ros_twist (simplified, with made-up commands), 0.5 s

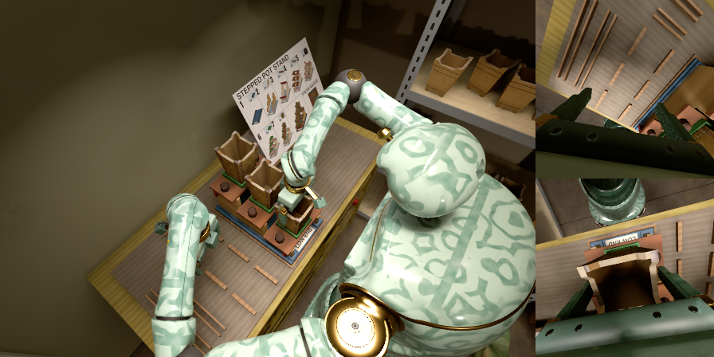R 356 3 990, -1 -1 -100, 0 100 -1, 110. L 466 261 1004, 0 0 -100, 34 -94 0, 110. Base. Camera 148 371 1739, 37 -44 -82, -79 -61 -3

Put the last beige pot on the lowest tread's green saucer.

right_twist: {linear: {x: 0.010, y: -0.026, z: 0.150}, angular: {x: 0.00, y: 0.00, z: 0.05}}
right_gripper: {position: 0.110}
left_twist: {linear: {x: 0.000, y: 0.000, z: 0.000}, angular: {x: 0.00, y: 0.00, z: 0.00}}
left_gripper: {position: 0.110}
cmd_vel: {linear: {x: 0.000, y: 0.000}, angular: {z: 0.000}}
